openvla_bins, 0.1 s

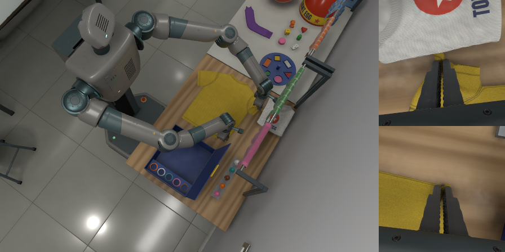R 225 72 1626, 14 38 92, -55 80 -25, 6. L 444 -117 1687, 14 39 91, -55 80 -25, 5. Base. Camera 1586, 1 -30 -95

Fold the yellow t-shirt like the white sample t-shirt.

128 127 127 127 129 128 2 125 125 126 127 129 128 13 128 128 128
